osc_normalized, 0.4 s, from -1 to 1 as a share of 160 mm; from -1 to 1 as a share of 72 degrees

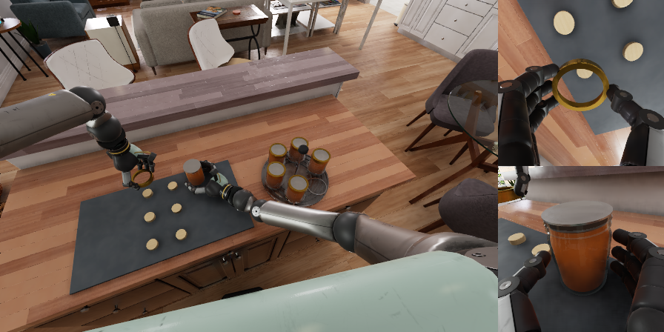R 621 104 52, 70 70 -13, 71 -70 0, 79, tips 0 -49 145, 23 47 147, 0 47 147, -23 47 147. L 600 284 125, 0 0 -100, -95 31 0, 65, tips 0 41 145, 23 -35 147, 0 -42 147, -23 -35 147. Base. Camera 128 -12 738, 58 -12 -80, -19 -98 0

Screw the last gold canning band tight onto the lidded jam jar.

[0.000, 0.000, 0.000, 0.000, 0.000, 0.000, -0.24, 0.000, 0.000, 0.000, 0.000, 0.000, 0.000, 0.000, 0.000, 0.000, 0.000, 0.000, 0.000, 0.117, -0.685, 0.110, -0.003, 0.003, 0.404, 0.20, 0.000, 0.000, 0.000, 0.000, 0.000, 0.000, 0.000, 0.000, 0.000, 0.000, 0.000, 0.000, 0.000, 0.000, 0.000]
